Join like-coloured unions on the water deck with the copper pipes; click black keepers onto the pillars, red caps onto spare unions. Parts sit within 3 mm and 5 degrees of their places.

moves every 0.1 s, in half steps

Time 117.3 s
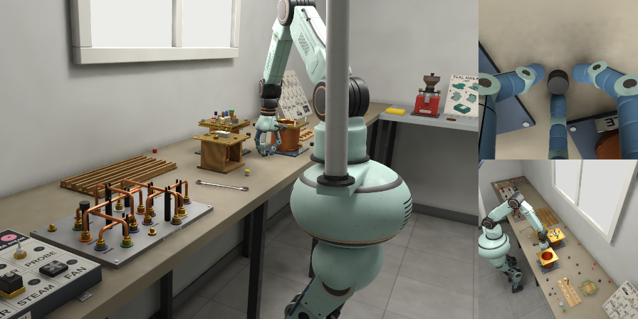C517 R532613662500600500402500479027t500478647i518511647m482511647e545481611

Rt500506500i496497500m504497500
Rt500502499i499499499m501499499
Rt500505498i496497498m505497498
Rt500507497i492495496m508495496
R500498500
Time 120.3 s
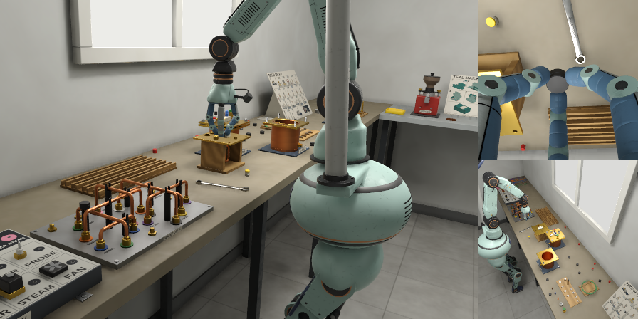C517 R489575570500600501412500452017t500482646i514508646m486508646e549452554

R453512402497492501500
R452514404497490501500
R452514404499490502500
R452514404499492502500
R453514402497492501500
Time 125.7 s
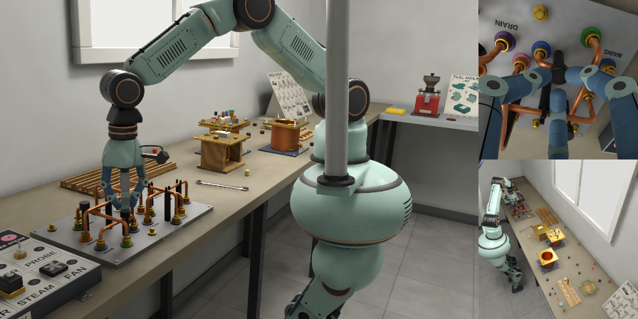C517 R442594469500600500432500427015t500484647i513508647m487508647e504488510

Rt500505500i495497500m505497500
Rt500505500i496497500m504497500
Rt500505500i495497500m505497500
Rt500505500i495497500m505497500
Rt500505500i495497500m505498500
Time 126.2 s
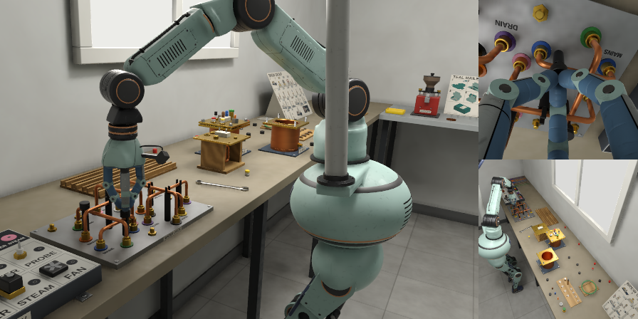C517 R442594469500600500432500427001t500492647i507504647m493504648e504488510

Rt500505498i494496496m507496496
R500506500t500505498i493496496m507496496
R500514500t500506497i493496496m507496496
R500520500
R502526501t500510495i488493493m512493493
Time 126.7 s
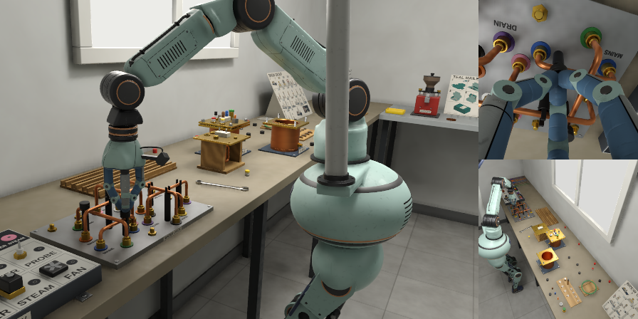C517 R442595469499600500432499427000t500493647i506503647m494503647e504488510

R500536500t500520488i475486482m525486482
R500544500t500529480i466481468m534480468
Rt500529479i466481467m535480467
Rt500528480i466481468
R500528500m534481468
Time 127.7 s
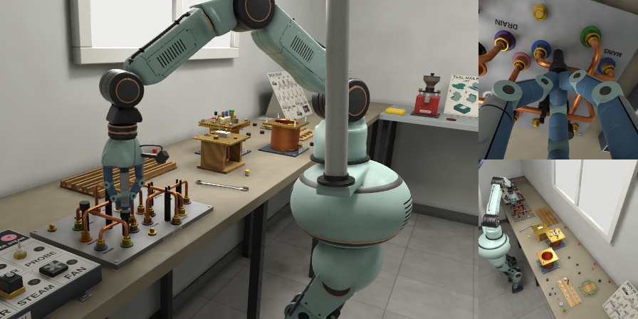C517 R442594469500600500432500427000t500495646i505503646m495503646e504488510

hold
hold
R506484509t500524484i470483473m530482473
R512470521t500507493i487492488m513492488
R524470546t500487499i509505498m491505498
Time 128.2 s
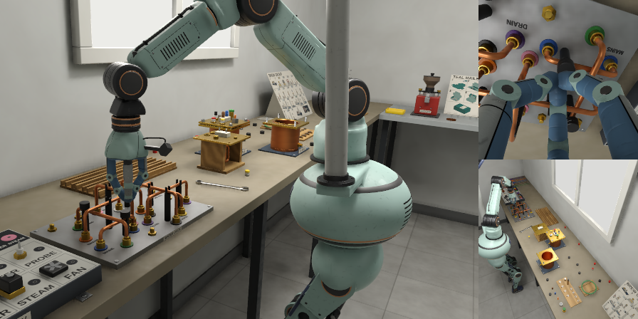C517 R444590472500600500432500427000t500493646i506503646m494503646e506485512

R537478569500502500500t500483500i517510500m483510500
R546480585t500483502
R548482592
R552484594501502498500i505503501
R550484593t500499500i501501500m499501500
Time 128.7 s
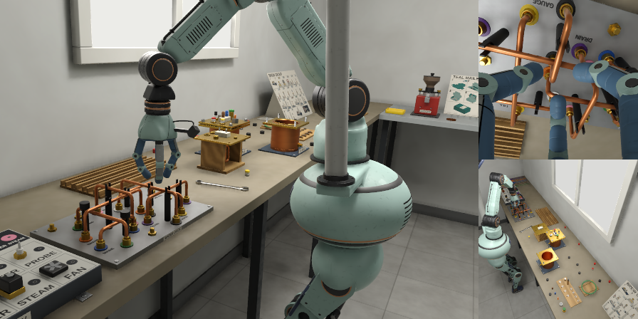C517 R457585496499600500430499428035t500475647i522513646m478513646e516470526

R550486593501502498500
R552490594
R552492594501502498500
R552492594
R553492592500502500500
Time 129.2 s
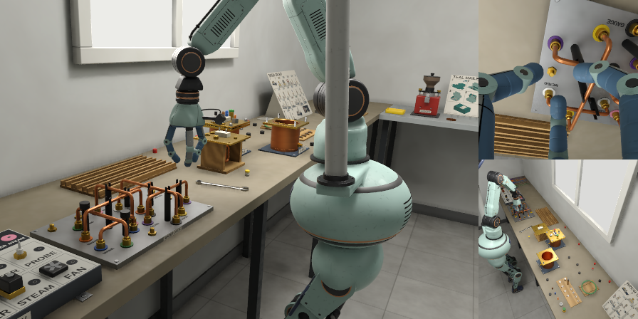C517 R469582519499600499430499429034t500475646i522513646m478513646e529459539

R551490591
R551490591501502498500
R551490591501504498500
R553490592
R553490592
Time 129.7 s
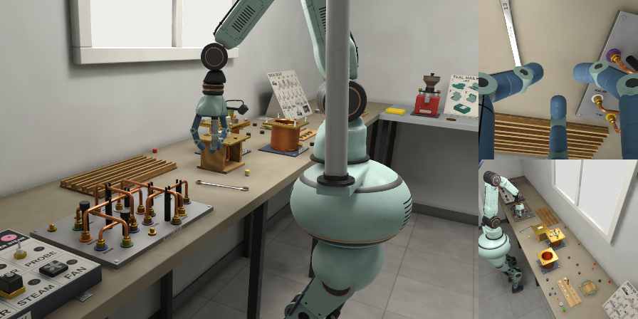C517 R484580545499600499428498431034t500475646i522513646m478513646e543453549

R552490594501502498500
R552492594
R551492591503502499500
R553490592
R553490592502502497500
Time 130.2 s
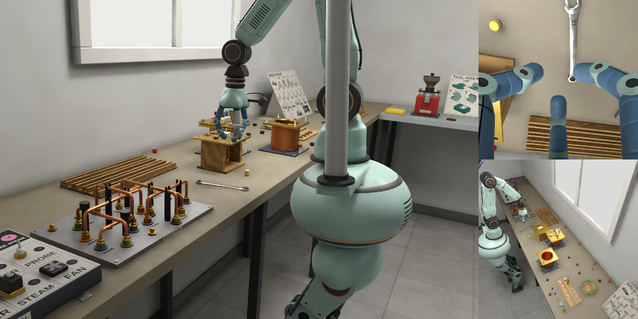C517 R499577570499600499427498432034t500475646i522513646m478513646e554450553

R553492592
R553492592503502499500
R552492594503502499500
R552492594501502498500
R553494595501502498500
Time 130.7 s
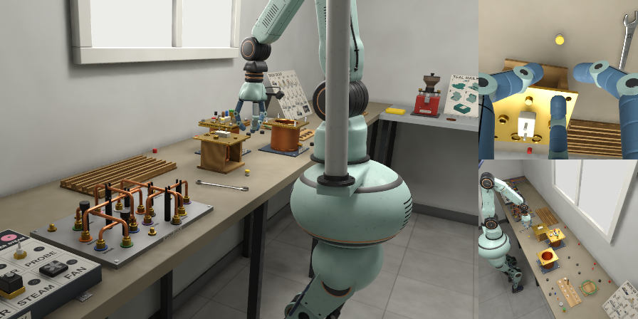C517 R513575595499600499426499433034t500475646i522513646m478513646e558450555

R554494594
R553496592503502499500
R553496595
R555494596501502498500
R555496596501504498500
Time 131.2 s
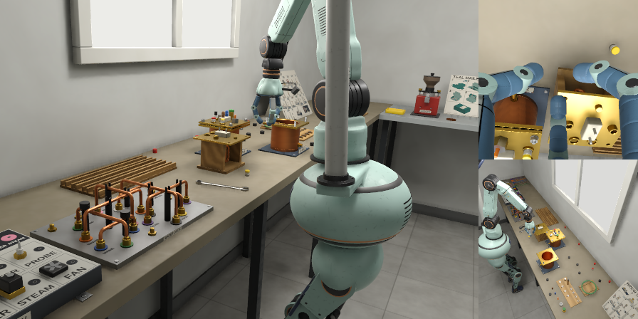C517 R530573623499600499424498435034t500475646i522513646m478513646e557452564

R554496594
R554496594
R555496596502502497500
R555496596
R556494595501502498500
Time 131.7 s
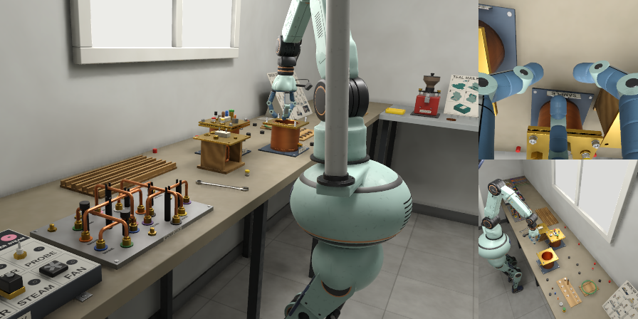C517 R546572649500600499423499436034t500475646i522513646m478513646e557456580

R556492592
R555490589501502498500
R555482589
R555472589503502499500
R553464585502502501500
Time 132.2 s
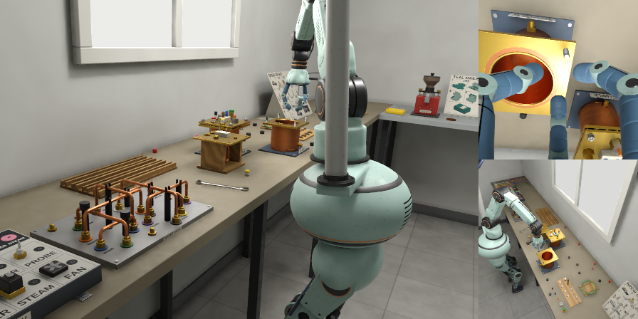C517 R561566673500600499422499437034t500475646i522513646m478513646e562463595

R554462584500502500500
R555478586501502498500
R555500589
R551528584503502499500
R550550576
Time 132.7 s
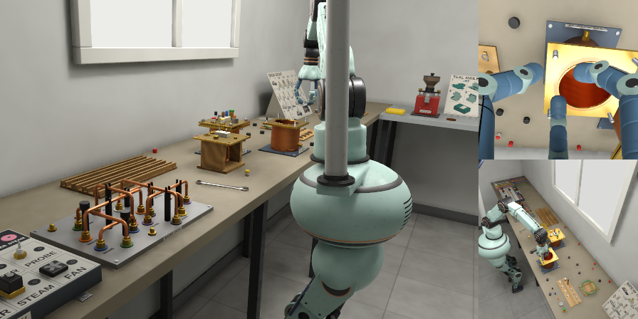C517 R576566696500600499421500439034t500475646i522513646m478513646e569476612

R544566570500502500500
R541576564
R536586557503502499500
R532590549
R522590535
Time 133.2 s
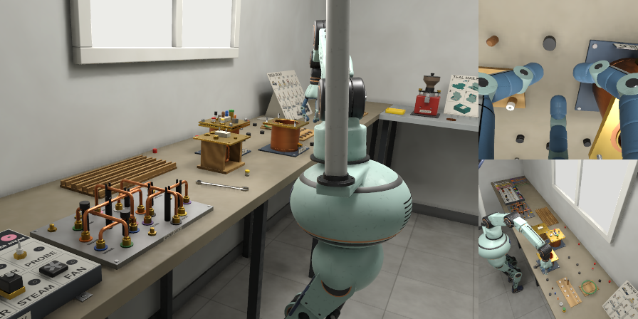C517 R586585711500600499420500440034t500475646i522513646m478513646e576499628

R513586524
R505574513
R502558504
R500532500
hold
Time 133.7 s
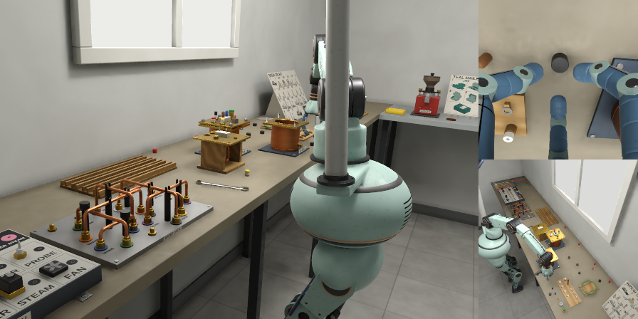C517 R588603714500600500420500440034t500475646i522513646m478513646e578511633

hold
hold
R501518498500502500500
R502534497
R501536496
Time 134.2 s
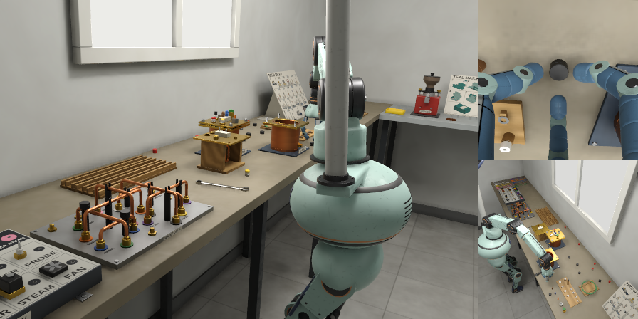C517 R588608714500600500420500440034t500475646i522513646m478513646e578512634

R500530500
R500526500
R500520500
R500510500
hold
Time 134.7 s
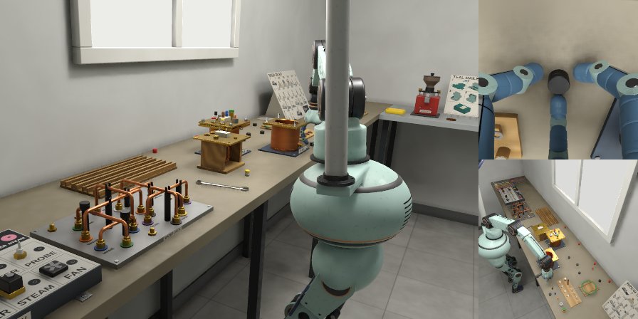C517 R588613714500600500420500440034t500475646i522513646m478513646e578515635

hold
Rt500506500i496497500m504497500
Rt500502500i499499500m501499500
Rt500504498i495497498m505497498
Rt500505500i497498500m504498500
Rt500504501
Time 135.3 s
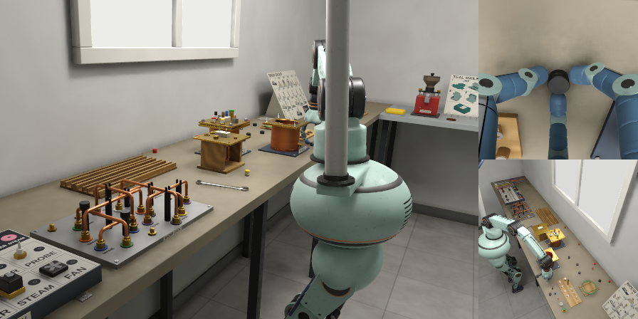C517 R588613714500600500420500440024t500480646i518510645m482510645e578515635

Ri498499501
Rt500503501i497498501m503498501
Rt500503500i497498501
Rt500503499i498499499m502499499
Rt500506497i494497496m506496496
Rt500505497
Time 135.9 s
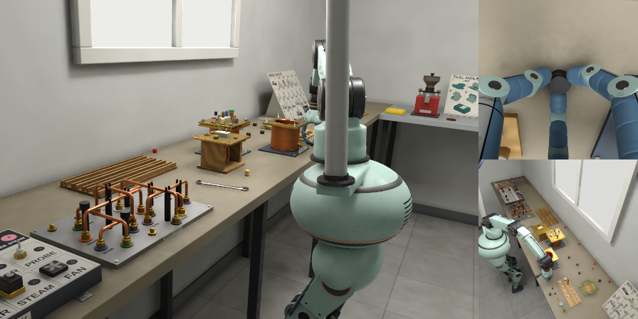C517 R588613714500600500420500440018t500484647i515509646m485509646e578515635

R500494500
R500484500t500505497i494496497m506497497
R500462500
R500440500
R498424496
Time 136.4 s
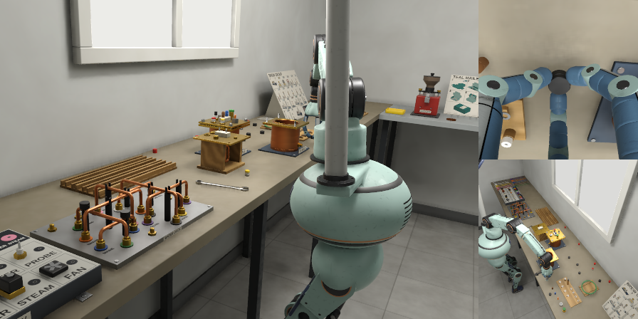C517 R588603714500600500420500440018t500484646i515509646m485509646e578511633

R495414494
R488410482
R481412472
R471412461
R466416450
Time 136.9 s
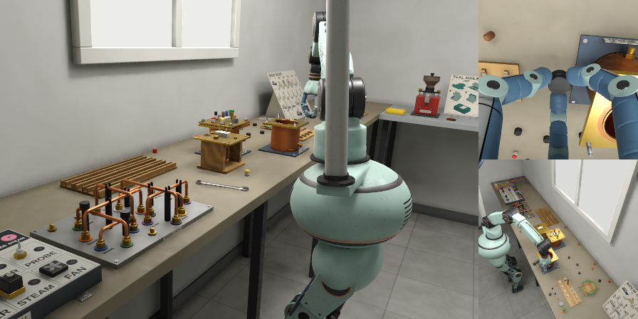C517 R583578706500600501420501440017t500484646i515509646m485509646e574493625

R464418443
R460424438
R455436432497502501500
R447452425
R446480419
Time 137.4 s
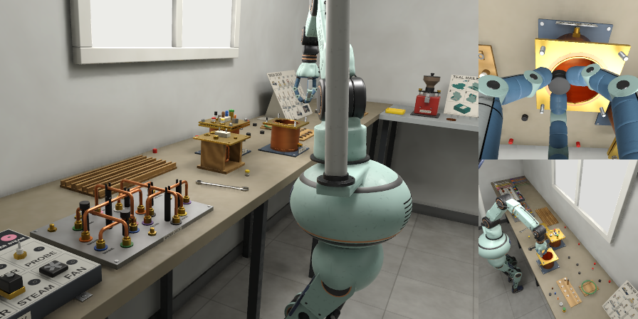C517 R570562687500600500419500441017t500484646i515509646m485509646e568472607

R443506414
R444528415
R446540419
R446538419499502502500
R444530415
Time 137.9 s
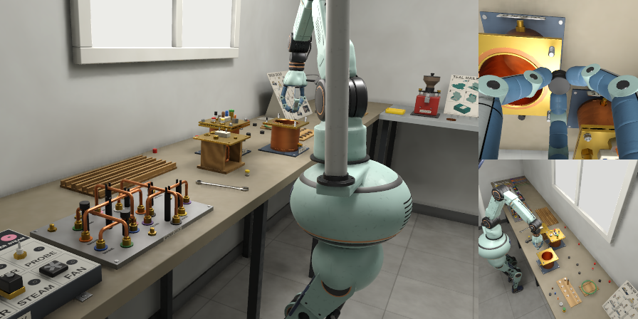C517 R555570664500600500419500442017t500484646i515509646m485509646e561462592

R442518411
R441510413
R441504413
R442502411498502499500
R442502411
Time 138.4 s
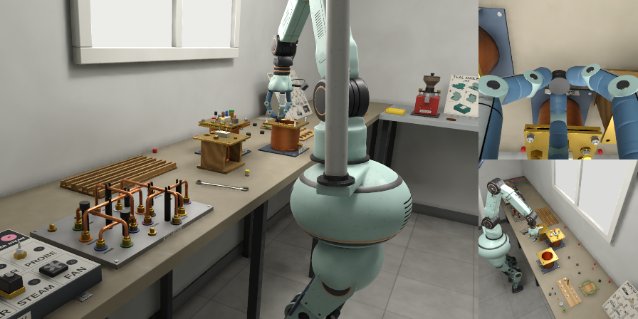C517 R541572643500600500418500442017t500484646i515509646m485509646e556455577

R441502410
R441500413
R443500414499500502500
R442502411t500504498i493497497m507496496
R441502410499502502500
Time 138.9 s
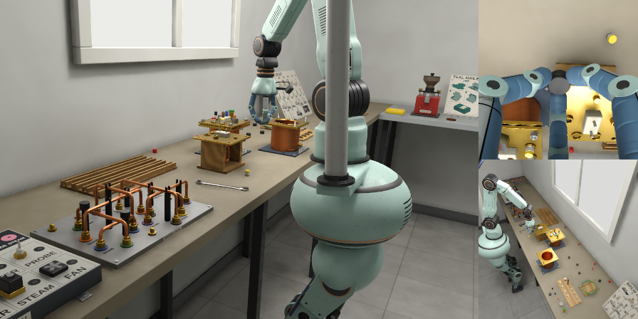C517 R523573615501600500418501443017t500484646i515509646m485509646e556451563

R439502412
R439502412
R441502413
R441504413
R439506412
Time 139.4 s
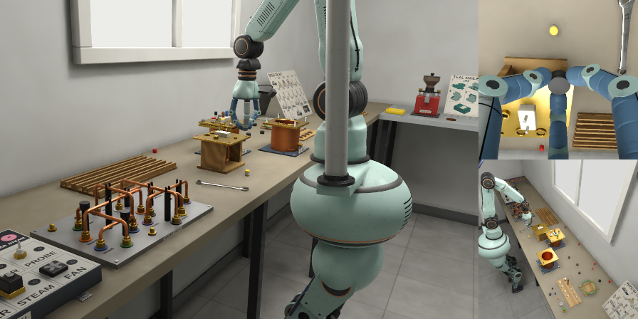C517 R507574591500600501418501443017t500484646i515509646m486508645e557450555

R439508412497502501500
R439508412
R438508414
R438510411499500502500
R438510414
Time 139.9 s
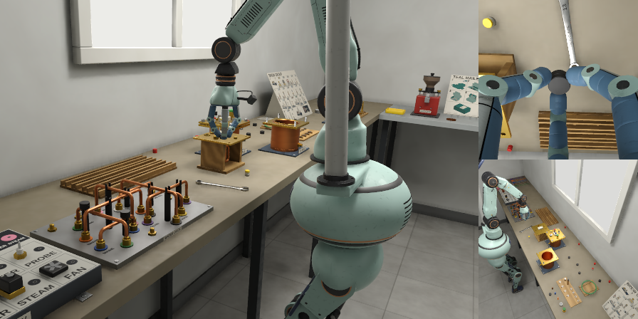C517 R490576567501600501417501444017t500484646i515509646m485508645e550451553

R438510414
R439510412497502501500
R439510412
R438512411
R437512412499500502500
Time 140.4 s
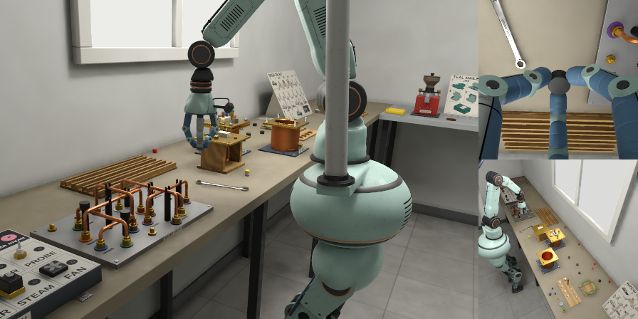C517 R474579542501600500416501445017t500484646i515509646m485508645e537455549

R437512412
R438510411499502502500t500504499m506497498
R438510411
R438512411
R438512411
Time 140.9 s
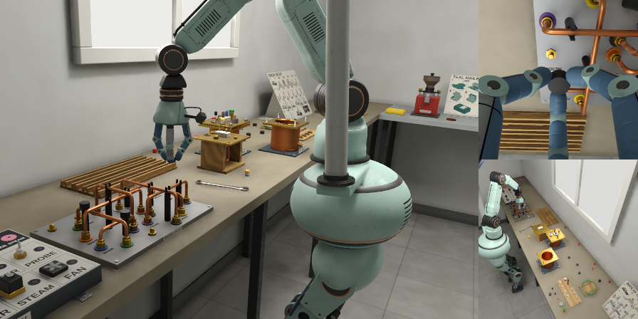C517 R460581520500600500416501446018t500484647i515509646m485509646e523463539

R439512412
R441512413
R441512413499502502500
R439512412
R441512413
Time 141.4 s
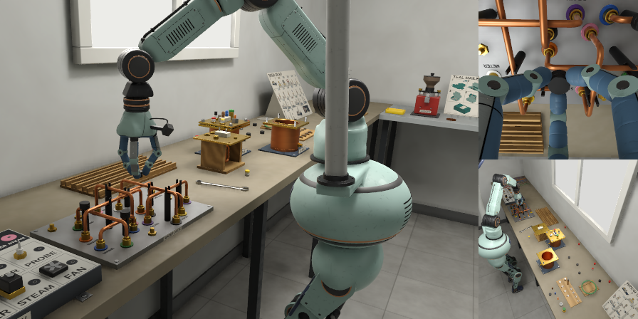C517 R441585494500600500415500447018t500484647i515509646m485509646e510475526

R443512414
R447510422
R456510433
R472514459
R486520481
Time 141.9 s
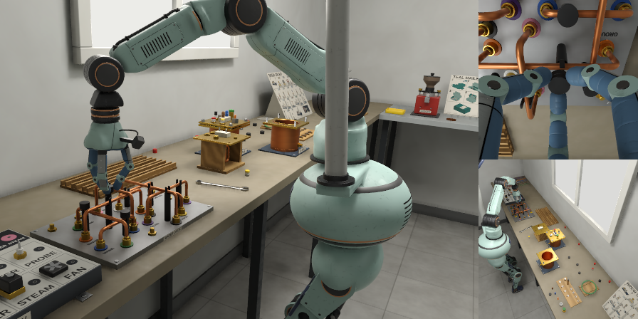C517 R430588477500600500415500447018t500484647i515509646m485509646e501490514

R495514494499502502500
hold
Ri494496497m507497496
hold
hold
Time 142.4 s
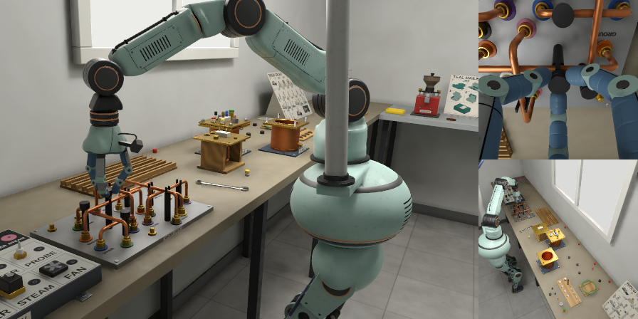C517 R430589476500600500415500447017t500484647i515508646m486509645e500492514

R502502501
R503504502
R503508502
R502510501
R500512500
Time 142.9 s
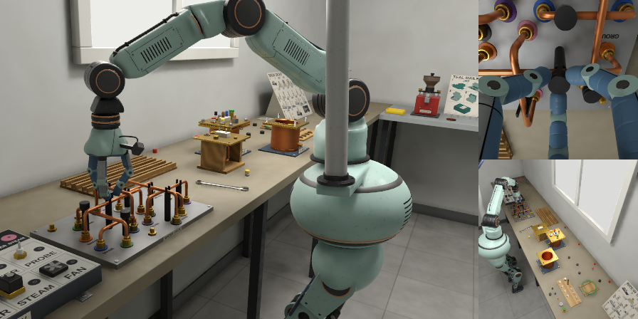C517 R430591477500600500415500447017t500484647i515508646m486509645e500492514

R500512500
R500508500
Rt500505498m505497498
hold
hold
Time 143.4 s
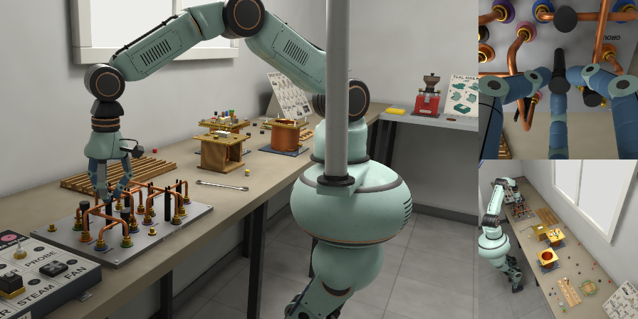C517 R430592477500600500415500447018t500484647i515508646m485509646e499492514

Rt500502499i497499499m503498499
Rt500499500i500499500m501500500
Rt500497500i502501500m498501500
Rt500496500i503502500m497502500
hold
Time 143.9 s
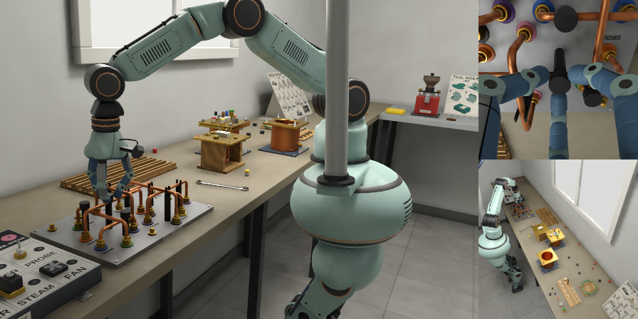C517 R430593477500600500415500447023t500481647i518510646m483510646e499492514

Ri502501500m499500500
Rt500498500i500500501
Rm499500500
R500490500
R499474497i500501500
R499472497m499500501
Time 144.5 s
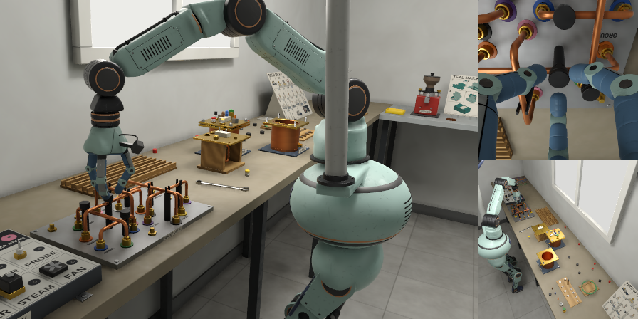C517 R430589476499600500415499447027t500478647i518511647m482511646e500491514

R498486499
hold
R500500500
hold
Rt500505500i496497500m505497500
hold
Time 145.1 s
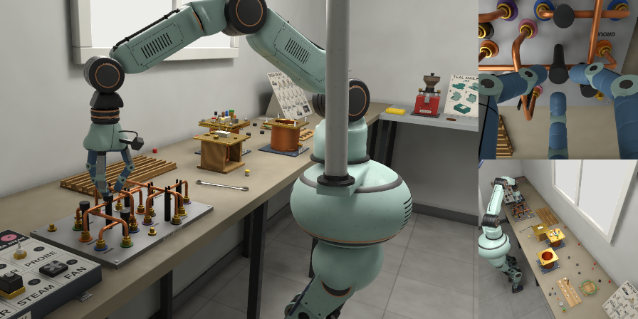C517 R430588476500600500415500447023t500481647i517510647m483510647e501491514

Rt500505500i495497500m505497500
Rt500505500i495497500m505497500
Rt500505500i495497500m505497500
Rt500505500i495497500m505497500
Rt500505500i495497500m506497500
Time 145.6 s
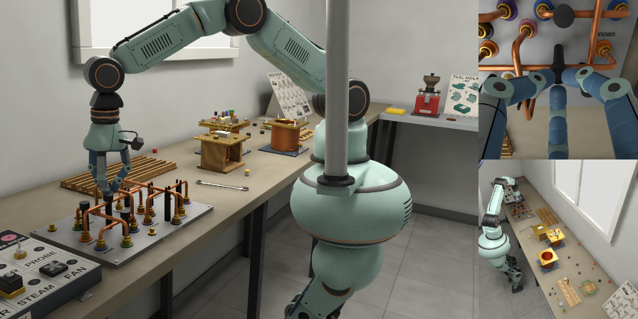C517 R430588476500600500415500447009t500488647i511506647m489506647e501491514

Rt500505500i495497500m506497500
Rt500505500i495497499m506497499
Rt500505500i495497499
R500504500t500507496i490494494m511494493
R500510500t500505497i493496496m507495496
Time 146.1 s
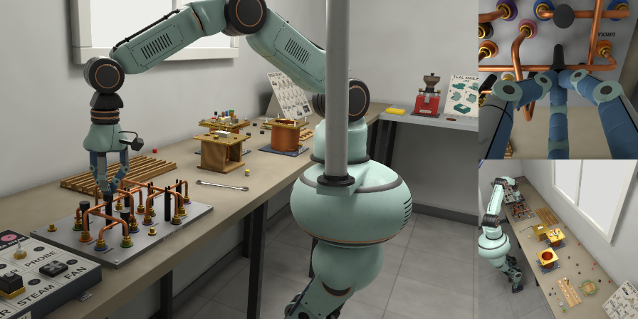C517 R430589476500600500415500447000t500493647i506504647m494504647e500491514

R500516500
R500520500m507496497
R502530501t500509495i488494493m512493493
R502540501t500520489i476487483m524486482
R502544501t500528481i466481469m534481469
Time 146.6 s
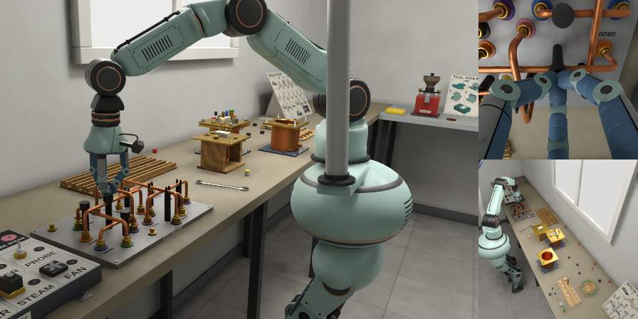C517 R430589476498600499415498447000t500493646i506503646m495503646e500491514

Rt500528481i466481469m534480468
R503534499t500527481
R501520498
R501504498
R503490499
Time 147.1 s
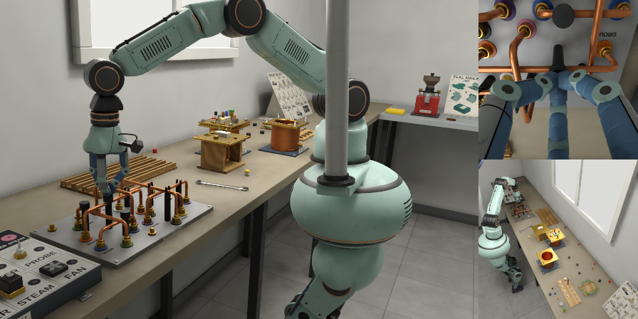C517 R430590476499600500415499447000t500494646i505503646m495503646e500491514

R502484501
hold
hold
R498500499
hold
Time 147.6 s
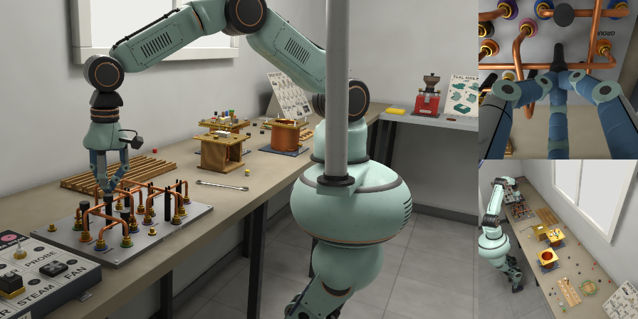C517 R430587476500600500415500447000t500494646i505502646m495503646e501490514

R503496502t500523484i470483473m530483473
R508488510t500507493i487493488m513493488
R518482527500498500500t500487499i509506498m491506498
R532486552t500482500i517511500m482511500
R546488571501498498500t500482502
